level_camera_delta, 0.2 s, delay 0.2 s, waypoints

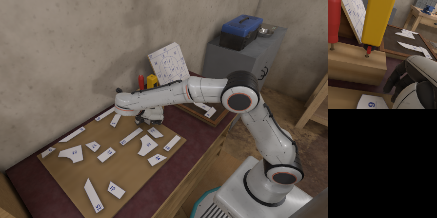R -77 722 707, -15 96 24, 85 0 52, 28, tips 23 32 155, 24 101 157, 9 62 106, -14 57 93, -30 56 85. Base. Camera 744, 1 67 74, 100 -1 0

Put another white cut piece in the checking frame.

R500510500500500500501t500500500i500500500m500500500r500500499l500500500 B500500500
